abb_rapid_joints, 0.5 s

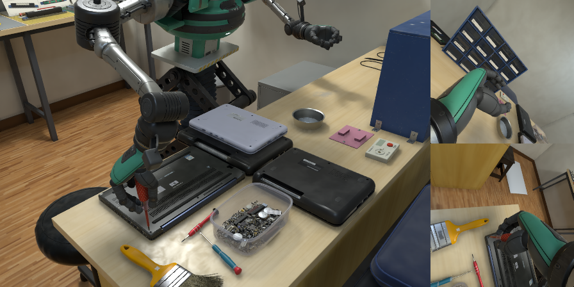R joints 43 88 -48 69 -102 97 -54, 319 -675 96, 12 21 -97, -83 -51 -21, 9, tips 16 33 124, 24 58 125, 6 56 125, -10 44 56, -22 42 51. L joints -66 59 31 138 41 22 95, 363 211 207, 37 -93 -2, -93 -36 -3, 42, tips 15 -18 124, 23 -75 126, 6 -75 125, -10 -40 66, -21 -39 60. Torso joints 228. Base. Camera 765 -1092 584, -47 72 -51, 84 54 -2
T_ROB_R: MoveAbsJ [42.9,88.4,-48.0,69.2,-102.3,97.2,-53.9], vmax, fine, tool0;
T_ROB_R: g_MoveTo 9.5;
T_ROB_R: Set_thumb [15.9,32.7,124.0];
T_ROB_R: Set_index [24.2,58.1,124.8];
T_ROB_R: Set_middle [5.6,56.3,124.8];
T_ROB_R: Set_ring [-9.9,43.6,55.9];
T_ROB_R: Set_little [-21.6,42.3,50.5];
T_ROB_L: MoveAbsJ [-66.1,58.6,31.2,137.5,41.0,22.2,94.8], vmax, fine, tool0;
T_ROB_L: g_MoveTo 41.8;
T_ROB_L: Set_thumb [14.5,-18.1,124.5];
T_ROB_L: Set_index [23.2,-74.8,125.6];
T_ROB_L: Set_middle [5.9,-74.9,125.4];
T_ROB_L: Set_ring [-10.2,-40.4,66.1];
T_ROB_L: Set_little [-21.4,-38.8,59.6];
Set_torso [228.1];
Set_base [0.0,0.0,0.0];

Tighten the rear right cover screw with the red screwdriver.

T_ROB_R: MoveAbsJ [40.5,100.8,-56.3,85.7,-104.6,73.5,-87.9], vmax, fine, tool0;
T_ROB_R: g_MoveTo 0.6;
T_ROB_R: Set_thumb [17.1,49.6,118.1];
T_ROB_R: Set_index [22.1,48.9,121.4];
T_ROB_R: Set_middle [5.9,51.2,122.5];
T_ROB_R: Set_ring [-9.9,43.6,55.7];
T_ROB_R: Set_little [-21.2,42.4,50.5];
T_ROB_L: MoveAbsJ [-66.2,58.5,31.6,137.7,41.1,22.0,94.9], vmax, fine, tool0;
T_ROB_L: g_MoveTo 42.0;
T_ROB_L: Set_thumb [14.6,-18.2,124.5];
T_ROB_L: Set_index [23.2,-74.9,125.5];
T_ROB_L: Set_middle [5.9,-75.0,125.4];
T_ROB_L: Set_ring [-10.2,-40.5,65.6];
T_ROB_L: Set_little [-21.1,-38.8,59.6];
Set_torso [226.8];
